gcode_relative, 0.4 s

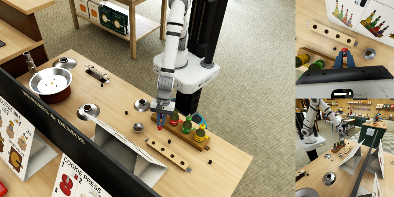R 478 308 142, 21 15 -97, 60 -80 1, 12. Camera 1032 822 1086, -47 -52 -72, -76 66 2

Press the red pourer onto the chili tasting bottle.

G91 G1 X-74.2 Y-7.4 Z42.1 A0.1 B-0.3 C5.1 S0.0
